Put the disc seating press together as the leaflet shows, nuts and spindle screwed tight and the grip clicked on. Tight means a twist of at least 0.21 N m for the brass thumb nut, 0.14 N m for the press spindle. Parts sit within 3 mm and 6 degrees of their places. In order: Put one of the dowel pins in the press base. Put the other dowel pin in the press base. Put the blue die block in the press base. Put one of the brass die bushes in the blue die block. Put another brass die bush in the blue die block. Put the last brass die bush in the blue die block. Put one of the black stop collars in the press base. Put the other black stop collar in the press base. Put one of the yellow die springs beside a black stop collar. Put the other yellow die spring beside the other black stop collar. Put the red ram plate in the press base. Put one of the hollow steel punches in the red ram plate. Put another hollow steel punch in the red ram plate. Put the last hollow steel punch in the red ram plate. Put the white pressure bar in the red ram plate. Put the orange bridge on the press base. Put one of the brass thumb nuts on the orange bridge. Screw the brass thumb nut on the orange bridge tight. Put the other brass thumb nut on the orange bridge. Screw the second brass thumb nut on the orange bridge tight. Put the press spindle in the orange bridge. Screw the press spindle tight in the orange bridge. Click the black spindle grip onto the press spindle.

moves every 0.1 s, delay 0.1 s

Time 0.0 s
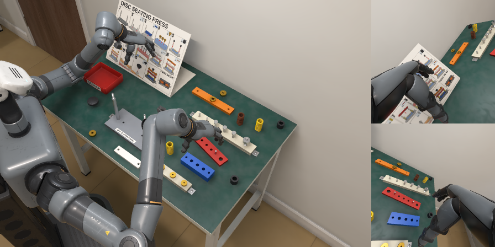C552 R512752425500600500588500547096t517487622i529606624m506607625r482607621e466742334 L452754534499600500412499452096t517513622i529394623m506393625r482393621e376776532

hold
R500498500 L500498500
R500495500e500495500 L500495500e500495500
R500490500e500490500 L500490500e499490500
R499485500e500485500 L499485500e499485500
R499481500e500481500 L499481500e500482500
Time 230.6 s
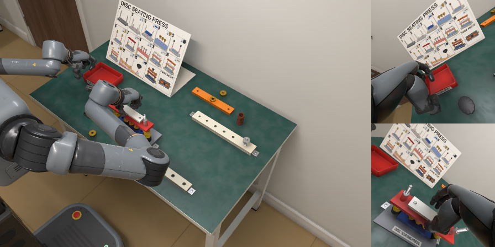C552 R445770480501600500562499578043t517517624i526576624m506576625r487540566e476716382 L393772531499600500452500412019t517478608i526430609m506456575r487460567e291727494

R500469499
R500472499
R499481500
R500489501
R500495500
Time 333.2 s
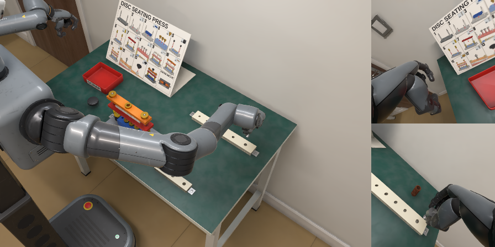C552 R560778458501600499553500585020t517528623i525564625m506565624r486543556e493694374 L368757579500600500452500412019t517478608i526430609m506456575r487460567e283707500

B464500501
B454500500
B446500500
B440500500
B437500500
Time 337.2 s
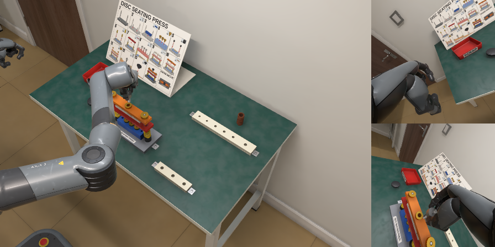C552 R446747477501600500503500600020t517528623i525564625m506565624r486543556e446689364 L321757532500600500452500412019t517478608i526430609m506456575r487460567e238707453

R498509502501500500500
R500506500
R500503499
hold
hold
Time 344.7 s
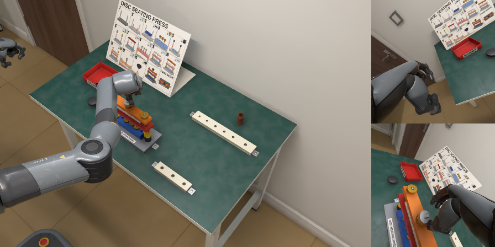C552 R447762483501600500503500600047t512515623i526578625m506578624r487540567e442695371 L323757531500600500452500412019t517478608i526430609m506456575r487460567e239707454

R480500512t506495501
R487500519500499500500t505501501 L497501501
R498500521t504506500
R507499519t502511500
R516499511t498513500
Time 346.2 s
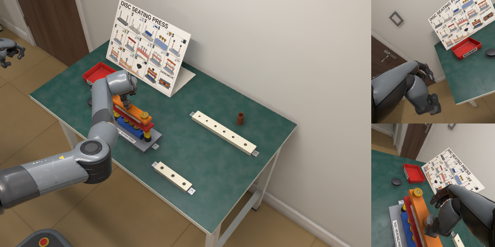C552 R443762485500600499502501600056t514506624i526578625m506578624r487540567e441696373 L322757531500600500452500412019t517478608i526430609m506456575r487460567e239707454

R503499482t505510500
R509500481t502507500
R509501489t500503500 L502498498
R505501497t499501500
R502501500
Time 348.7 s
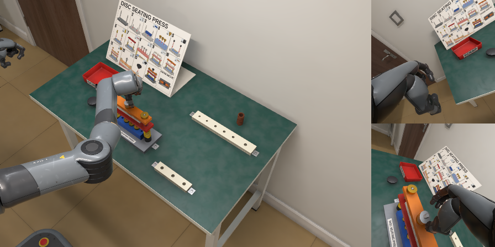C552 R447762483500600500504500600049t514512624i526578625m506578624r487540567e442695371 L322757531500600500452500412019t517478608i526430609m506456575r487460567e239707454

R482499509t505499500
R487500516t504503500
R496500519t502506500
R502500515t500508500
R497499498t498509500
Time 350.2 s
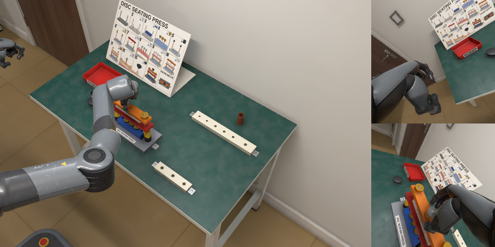C552 R445762479500600500504500600046t517516624i526578625m506578624r487541567e444696366 L321757531500600500452500412019t517478608i526430609m506456575r487460567e238707453

hold
hold
hold
R499499508500499500500
R496499516e494496518
R491499517499499500500e493496518
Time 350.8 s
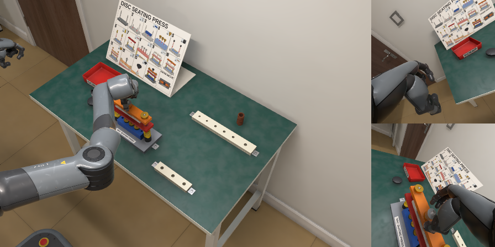C552 R445762482500600500503500600047t517515624i526578625m506578624r487541567e442695370 L322757531500600500452500412019t517478608i526430609m506456575r487460567e238707453

R488500516
R491500518t501506500
R498499520t501510500
R508499518t499511499
R517500513t498511499
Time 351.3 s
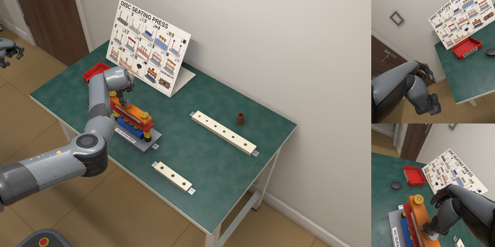C552 R441762490500600499503501600049t519513624i526578625m506578624r487541567e438696377 L321757531500600500452500412019t517478608i526430609m506456575r487460567e238707453

R521501503t497505499
R516499496501500500500t498501500
R499499501t499497500
R482500508t500496500
R475500501
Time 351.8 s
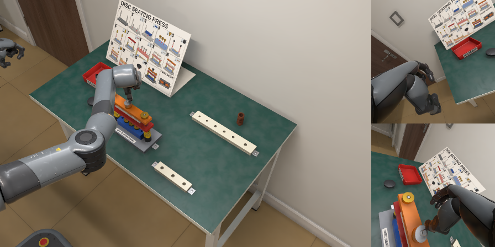C552 R445762493500600500503500600044t516518623i526578625m506578624r487541567e435696381 L322757531500600500452500412019t517478608i526430609m506456575r487460567e238707453

R478500487
R489500474e516497474
R501500469e516494472
R513500474
R519502482
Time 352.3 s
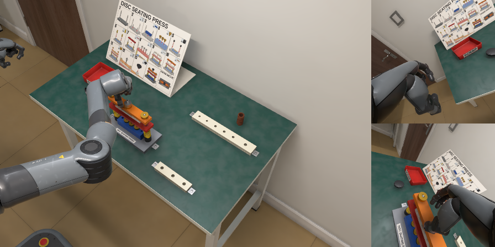C552 R441762481500600500503500600046t517516623i526578625m506578624r487540567e443695369 L322757531500600500452500412019t517478608i526430609m506456575r487460567e238707453

R514501491
R507500497
hold
hold
hold
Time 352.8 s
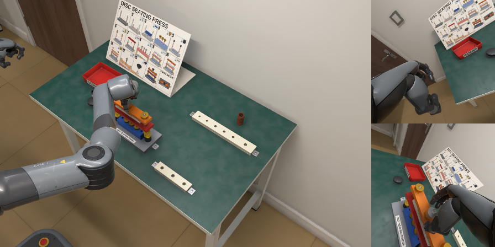C552 R445762479500600500503500600046t517516623i526578625m506578624r487541567e444695367 L321757531500600500452500412019t517478608i526430609m506456575r487460567e238707453

hold
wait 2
Rt500505500i500495500m500495500
hold
Ri500495500m500495500
Rt500503500i500495500m500495500
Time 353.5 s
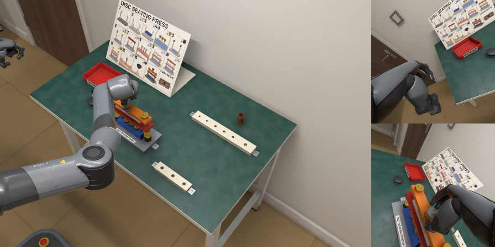C552 R445762479500600500503500600039t517519623i526575625m506574624r487541567e444695367 L321757531500600500452500412019t517478608i526430609m506456575r487460567e238707453

Rt500503500i500495500m500495500
Ri500495500m500495500
Rt500503500i500495500m500495500
Rt500503500i500495500m500495500
Rt500503500i500495500m500495500
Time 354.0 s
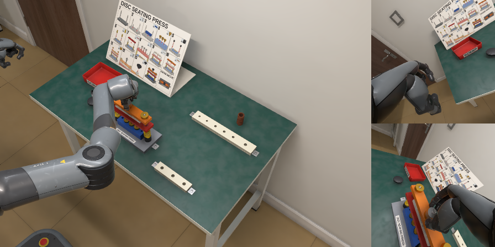C552 R445762479500600500503500600026t517524623i525566625m506566624r487541567e444695367 L321757531500600500452500412019t517478608i526430609m506456575r487460567e238707453

Rt500503500i500499500m500495500
Rt501505499i500496499m500498499
Rt502519495i499490497m500492496r500500498
Rt503526491i499486495m500489494r500500497
Rt502524492r500500497
Rt503524492i499485495m500488495r500500497
Rr500500497
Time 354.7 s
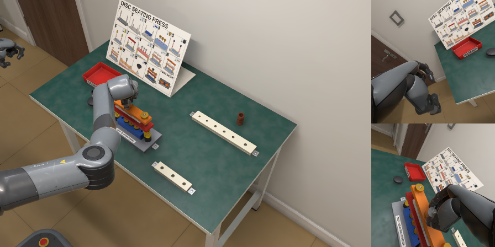C552 R445762479500600500503500600020t516527623i525564624m506562624r487541564e444695367 L321757531500600500452500412019t517478608i526430609m506456575r487460567e238707453

Rr500500497
Rr500500497
hold
R500500500500504500500r500501497
R500500500500511500500
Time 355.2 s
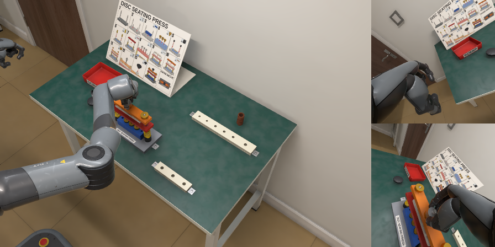C552 R445762479500600500503500600020t516527623i525564624m506562624r487541559e444695367 L321757532500600500452500412019t517478608i526430609m506456575r487460567e238707453

R500500500500516500500
R500500500500517500500r500501499
R500500500500518500500
R500500500500518500500
R500500500500517500500
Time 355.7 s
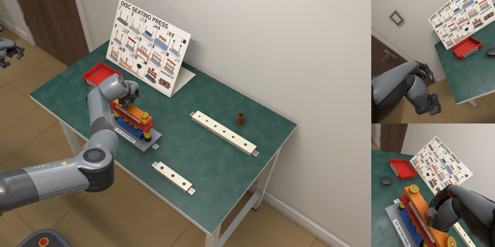C552 R445762479500600500533500594020t516527623i525564624m506562624r486542557e443698367 L321757531500600500452500412019t517478608i526430609m506456575r487460567e238707453

R500500500500517500500
R500500500500518500500e497501505
R500500499500518500500
R500500499499517500500t505526491m500487495
R500500499499517500500t506530489i499484494m500485493
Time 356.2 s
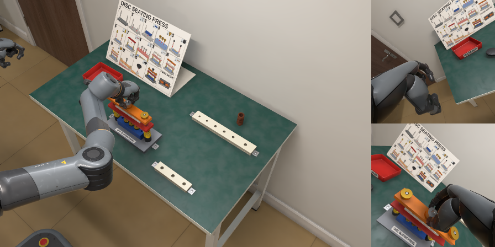C552 R445762479500600500559500581020t515527623i525563624m506562624r486542557e442699369 L321757532500600500452500412019t517478608i526430609m506456575r487460567e238707453

R500500499500518500500t507533487i499482494m500484493
R500500499500518500500t508535486i498481493m500483492
R500500499499518500500
R500500499499518500500t510535486
R500500498500518500500
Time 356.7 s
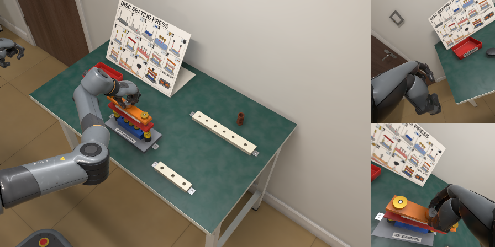C552 R445762479499600500584500555019t512528623i525562624m506563624r486542557e437702376 L321757532500600500452500412019t517478608i526430609m506456575r487460567e238707453

R500500498500518500500
R500500498499515500500t512535485
R500500498499510500500 L500499499
hold
R500500498500503500500t515535485m500482491e499497503
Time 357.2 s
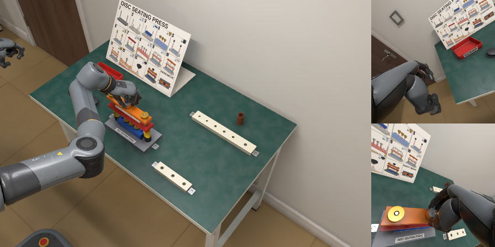C552 R445762479500600500594500533018t510528622i525562624m506563624r486542557e434704380 L321757532500600500452500412019t517478608i526430609m506456575r487460567e238707453

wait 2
Rt516535485
hold
Rt517535485m500481491
R500500498499503500500
R500500498499507500500
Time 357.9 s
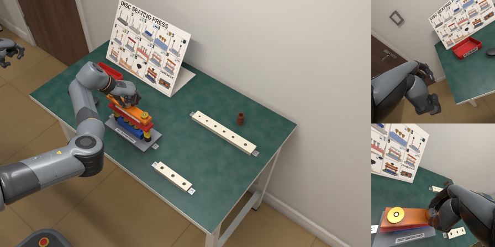C552 R445762479500600500595500532018t511528623i525562624m506563624r486542557e434703380 L322757532500600500452500412019t517478608i526430609m506456575r487460567e238707453

R500500498500508500500t518535484
R500500498500507500500
R500500498500505500500
hold
R499500501500502501500t516535484i498480492m500486493
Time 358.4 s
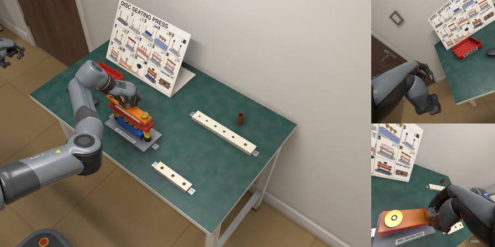C552 R446762478500600500597500523017t514528623i525564625m506560624r486542557e433703382 L322757531500600500452500412019t517478608i526430609m506456575r487460567e239707453

hold
R499500502
L499500500
hold
hold
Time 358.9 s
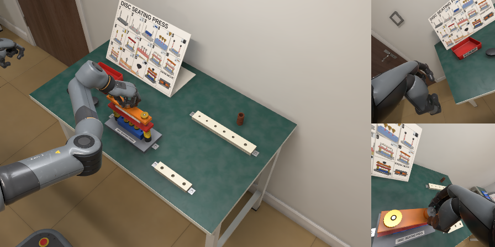C552 R446762478500600500598500522017t514528623i525564625m506560624r486542557e432704382 L321757531500600500452500412019t517478608i526430609m506456575r487460567e238707453

Rt509519495i499489497m500493497
R500500501t500499500i500499500m500499500
R500500500i500501500m500501500 L501501501
Rt501499500i500502500m500502500
Rt501499500i500502500m500502500
Rt501498500i500502500m500503500
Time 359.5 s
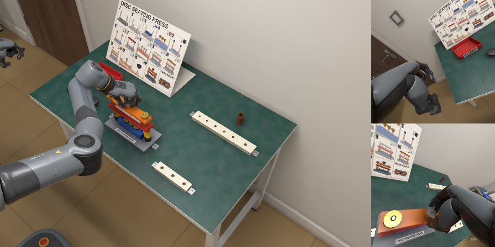C552 R446762478499600500598501521023t514525623i525567625m506562624r486542557e433704382 L322757531500600500452500412019t517478608i526430609m506456575r487460567e238707453

Rt502493500i501508499m500511500r500499504
Rt502489500i501511499m500519500r500499505
Rt502492501i501509500m500514501r500499505
Rm500506500r500499505
Ri500501500r500499505
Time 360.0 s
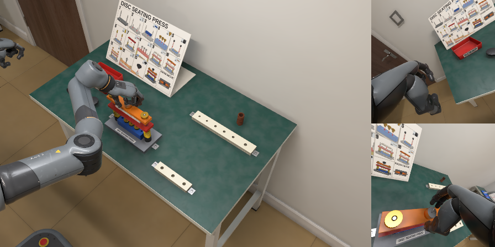C552 R445762478499600500598501521047t516515624i526578625m506579625r487541563e432704382 L321757531500600500452500412019t517478608i526430609m506456575r487460567e238707453

Rm500499500 Lt500502503i500496505m500500504
Lt500511512i501485514m500495522
Lt500524515i502473515m500471543
Lt500528510i503471507m500448542
Lt500522502m500449524
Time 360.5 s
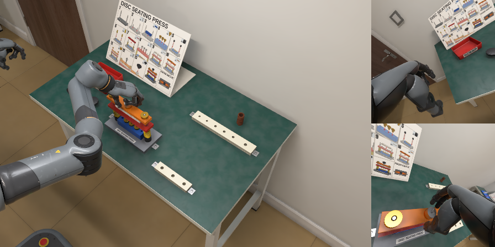C552 R445762478499600500598501521047t516515624i526578625m506578625r487540566e432704382 L321757531500600500452500412070t517501624i528401625m506429619r487460567e238707453

Lm500465505
Lt500505498m500483499
Lt500502499
Lm500497500
hold
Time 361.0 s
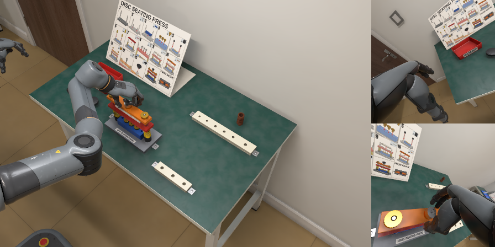C552 R446762478499600500598501521047t516515624i526578625m506578625r487540566e432704382 L322757531500600500452500412096t517513622i529394624m506393625r487460567e238707453

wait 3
R500493500 L503493499500501500500t500489502i499508501m500505500
R500485500 L507488498500502500500t500483502i499513501m500510500
R501476498 L517488496500505500500t500483501i499513500m500512500
R502472494500499500500 L527493494500509500500t500493500i499511500m500512500
R507473482499497499500e516487481 L536500492500513500500t500495500i500505500m500512500
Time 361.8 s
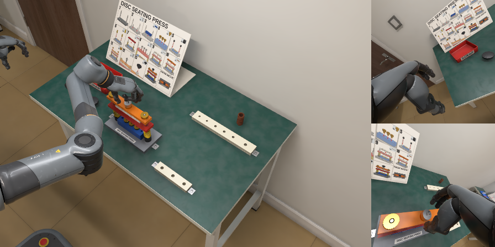C552 R446753477499600500598500522047t516515624i526578625m506578625r487540566e435700381 L329753530500600500445500416071t517495623i527410625m506406625r487460567e241705457

R513478468499495499500e523488467 L541508491500515500500t500495500m500501500
R516485459500494500500e524493456 L543513490500516500500t500498500i500502500m500504500
R517492454500493501500e521496451 L541516490500517499500
R517497453499492501500e518493447 L538517491501517499500
R517501453499492500500 L536519492501517499500
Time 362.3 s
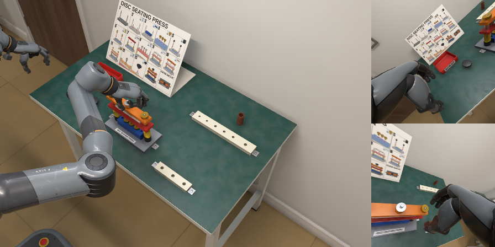C552 R454745456500600500594500533047t516515624i526578625m506578625r487540566e447696357 L351760526499600500423499437062t517492623i527414625m506413625r487460567e253710467

R516504454500492500500 L535520492500517499500
R516505454500492500500 L534521492500518499500
R517507454499492500500 L534521492500518499500
R516509457500493500500 L535521492500517500500
R514511462500494500500e495486461 L535521492500516500500
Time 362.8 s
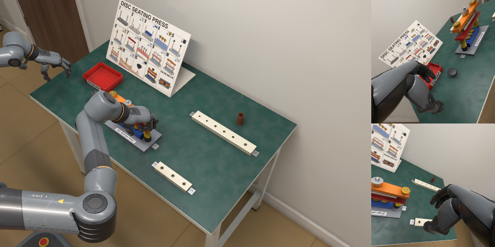C552 R464748432501600501588499547047t516515624i526578625m506578625r487540566e449692329 L370772522499600500406499465062t517492623i527414625m506414625r487460567e268718473

R512512469500495501500 L535522493501516499500
R509514477500497501500 L536524493501517499500
R506515484500498500500 L536524492500516500500
R503513491 L533522493500514500500
R502509496 L528520494501511499500
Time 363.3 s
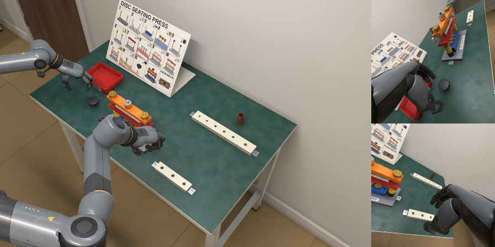C552 R468756420501600501585499552047t516515624i526578625m506578625r487540566e447689317 L389784518499600500400499495062t517492623i527414625m506414625r487460567e289723475

R500505499 L520519495501507499500
R499502499 L513517497500504500500
L507513499500502500500
R500500500 L503508500
L500505499
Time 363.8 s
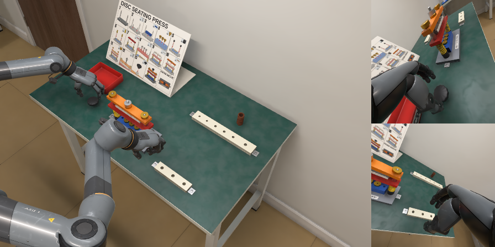C552 R468757420501600501585499552047t516515624i526578625m506578625r487540566e446689317 L396792517500600500400500503062t517492623i527414625m506414625r487460567e298725474

L499503500
hold
hold
hold
L500507500
L501513501500501501500
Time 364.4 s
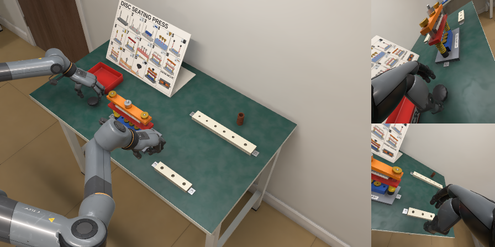C552 R468757420501600501585499552047t516515624i526578625m506578625r487540566e446689317 L396794517500600500400500503062t517492623i527414625m506414625r487460567e299726474

L501516501
L500514501
L500510500
L500504500
L500501500
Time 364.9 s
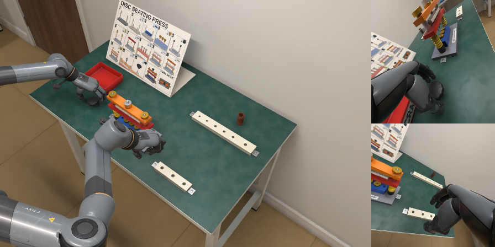C552 R468757420501600500585499552047t516515624i526578625m506578625r487540566e446689317 L396801518499600500400499504062t517492623i527414625m506414625r487460567e302727473

L500501500
hold
L500501500
hold
hold
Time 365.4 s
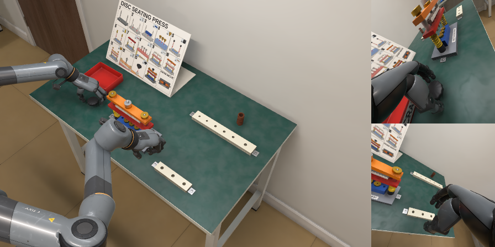C552 R468757420501600500585499552047t516515624i526578625m506578625r487540566e446689317 L396801518499600500400499504062t517492623i527414625m506414625r487460567e302728472

Lt500497500i500503500m500503500
Lt500495500i500505500m500505500
Lt500495500i500505500m500505500
Lt500495500i500505500m500505500
Lt500496500i500505500m500505500
Lt500496500i500505500m500505500
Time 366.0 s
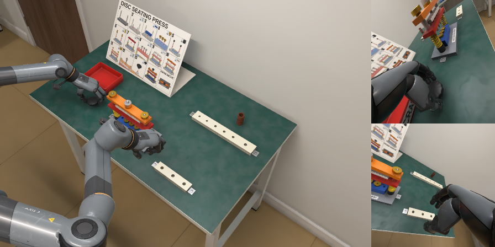C552 R468757420501600500585499552047t516515624i526578625m506578625r487540566e446689317 L396801518499600500400499504048t517486623i526421625m506421625r487460567e302728472

Lt500496500i500505500m500505500
Lt500501500i500505500m500505500
Lt500496500i500502500m500502500
Lt501486498i500505499m500505498r500500498
Lt502476495i499508498m500508497r500500497
Lt502476495i499510498m500510497r500500497
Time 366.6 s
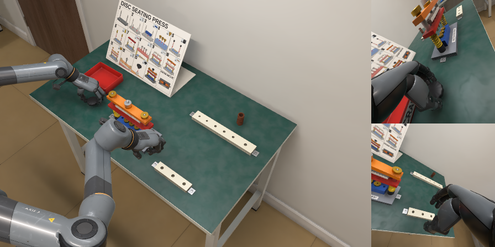C552 R468757420501600500585499552047t516515624i526578625m506578625r487540566e446689317 L396801517499600500400499504043t517485624i526425625m506425625r487460566e302728472

Lt502476495i499513498m500512497r500500497
Lr500500497
Lr500500497
Lr500500497
hold
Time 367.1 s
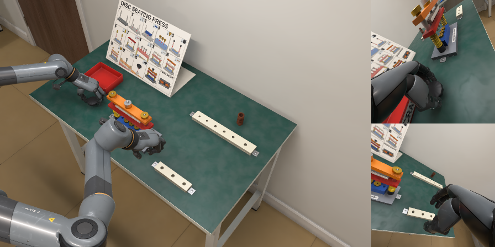C552 R468757420501600500585499552047t516515624i526578625m506578625r487540566e446689317 L396801518499600500400499504041t516483623i526425625m506425624r487460561e302728472

L500498500r500499497
L500491500
L500483500
L500474499r500499499
L502466497
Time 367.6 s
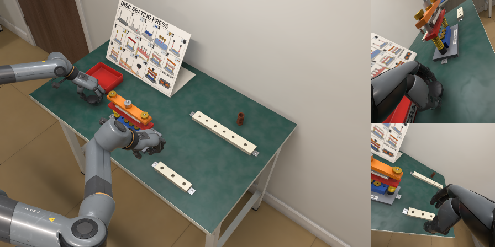C552 R468757420501600500585499552047t516515624i526578625m506578625r487540566e446689317 L396796518499600500400499503041t516483623i526425625m506425624r487459557e300726474

L506458494
L511453490
L517453486
L522456482
L526459478
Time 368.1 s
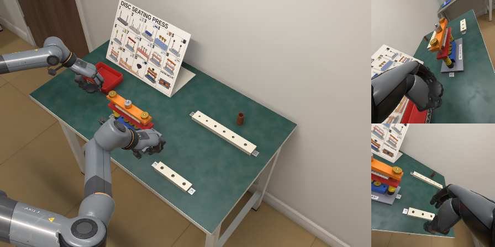C552 R468757420501600500585499552047t516515624i526578625m506578625r487540566e446689317 L401775514499600500400499503041t516483623i526425625m506425624r487458557e298721477

L529462475
L531465473
L533468472e525489502
L534470472
L535473471
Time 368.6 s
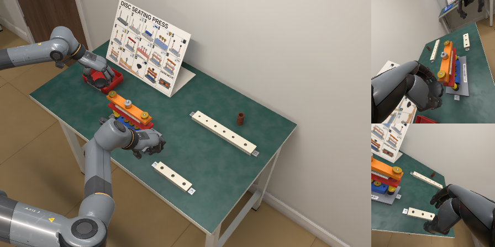C552 R468757420501600500585499552047t516515624i526578625m506578625r487540566e446689317 L419753499499600500400499503041t516483623i526425625m506425624r487458557e311715479

L536476470
L536481469
L534489471
L530497475
L522507482
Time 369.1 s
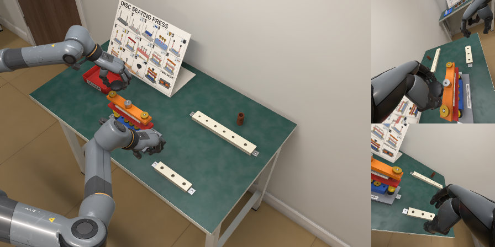C552 R468757420501600500585499552047t516515624i526578625m506578625r487540566e446689317 L439744484499600500400499503041t516483623i526425625m506425624r487458557e329711474

L513514488
L506514495
L501510499
L499506500
L500503499
